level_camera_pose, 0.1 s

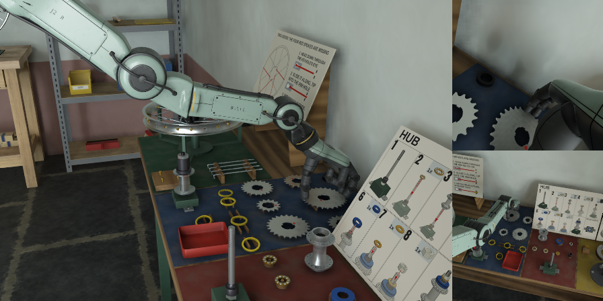R 258 553 1053, 1 100 0, 99 -1 16, 87, tips 19 0 149, 31 105 151, 8 109 150, -14 51 67. Base. Camera 586, 0 38 92, 100 1 0
R565638513501600500599499516087t500500500i500500500m500500500r500500500 B500500500

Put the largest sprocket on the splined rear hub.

R565635513501600500599499516072t501517501i500495500m500490500
